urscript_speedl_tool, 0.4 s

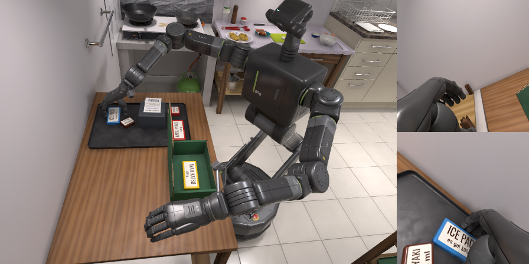R -318 770 923, 0 100 0, -99 0 -17, 73, tips 15 3 124, 21 91 125, 4 91 125, -12 91 122, -27 92 108. L -33 625 315, -47 88 2, 85 44 28, 55, tips 15 -12 124, 21 -82 125, 4 -82 125, -12 -83 122, -27 -84 109. Base. Camera 801, 7 68 73, 100 -10 0

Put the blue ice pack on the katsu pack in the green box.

speedl(in_tool([-0.001, 0.023, 0.008, 0.01, 0.00, -0.05]), a=5) # right
rq_move(61) # right
set_thumb([0.000, 0.000, 0.000]) # right
set_index([0.000, 0.000, 0.000]) # right
set_middle([0.000, 0.000, 0.000]) # right
set_ring([0.000, 0.000, 0.000]) # right
set_little([0.000, 0.000, 0.000]) # right
speedl(in_tool([0.000, 0.000, 0.000, 0.00, 0.00, 0.00]), a=5) # left
rq_move(109) # left
set_thumb([0.000, 0.000, 0.000]) # left
set_index([0.000, 0.000, 0.000]) # left
set_middle([0.000, 0.000, 0.000]) # left
set_ring([0.000, 0.000, 0.000]) # left
set_little([0.000, 0.000, 0.000]) # left
set_base([0.000, 0.000, 0.000])
